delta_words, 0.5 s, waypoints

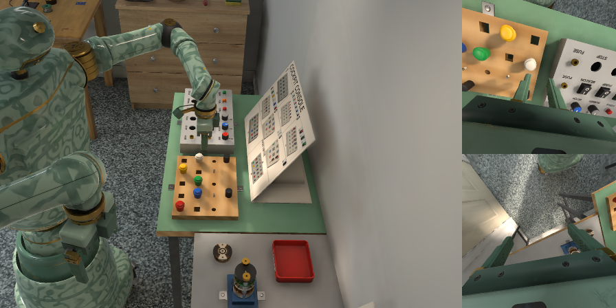R -224 709 473, 0 100 0, 26 0 97, 110. L -37 904 1034, 0 100 2, -2 -2 100, 33. Base. Camera 969, 4 68 73, 100 -5 0

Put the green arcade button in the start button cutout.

R right 0 tipaway 0 L left 11 down 11 near 115 tipaway 0 B500500500
